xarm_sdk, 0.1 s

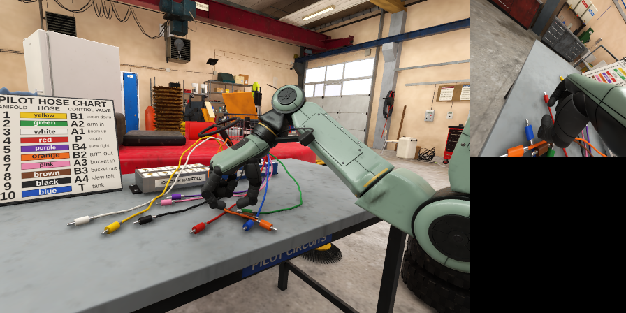R 486 104 897, 7 0 -100, 45 89 3, 11, tips 22 35 129, 23 78 130, 8 53 89, -14 48 79. Camera 133 435 1100, 71 -68 -18, -69 -73 4
arm.set_servo_cartesian([486.2, 104.2, 897.2, 178.1, 3.2, 153.0])
arm.set_gripper_position(82)
arm.move_thumb(22.2, 35.0, 128.6)
arm.move_index(23.3, 77.7, 130.4)
arm.move_middle(8.0, 52.7, 89.2)
arm.move_ring(-13.7, 48.2, 79.4)

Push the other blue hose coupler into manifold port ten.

arm.set_servo_cartesian([468.6, 81.4, 898.0, 179.8, 5.6, 158.1])
arm.set_gripper_position(84)
arm.move_thumb(22.3, 34.4, 128.5)
arm.move_index(23.2, 77.3, 130.3)
arm.move_middle(8.0, 52.7, 88.9)
arm.move_ring(-13.8, 48.2, 79.5)
